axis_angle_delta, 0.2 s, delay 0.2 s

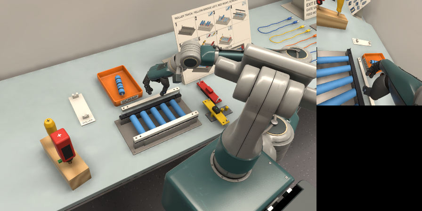R 507 -186 96, -1 0 -100, 81 59 0, 30, tips 15 25 124, 24 69 126, 6 70 125, -10 40 66, -22 39 60. Base. Camera -61 294 865, 50 -43 -75, -61 -79 6

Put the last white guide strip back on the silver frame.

position: 3.9 -1.2 -1.1; rotation: -0.01 -0.01 -1.00 39.3; gripper: 3.0; thumb: 0.0 0.0 0.0; index: 0.0 -0.1 0.0; middle: 0.0 -0.1 0.0; ring: 0.0 0.0 0.0; little: 0.0 0.0 0.0
base: 0.0 0.0 0.0
